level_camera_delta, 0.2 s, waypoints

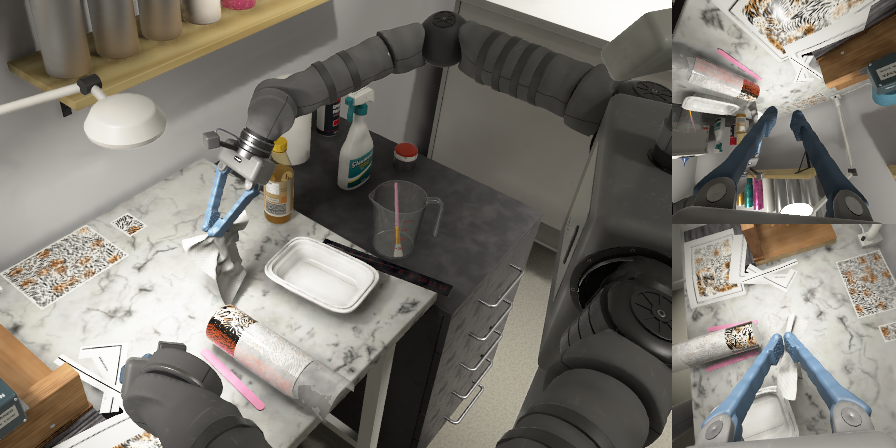R -176 818 923, -41 81 -42, -71 0 70, 1. L -194 760 563, -26 71 66, -96 -24 -12, 22. Camera 1047, 4 65 76, 100 -6 0

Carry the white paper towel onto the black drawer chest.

R493513500501500500499 L500500500
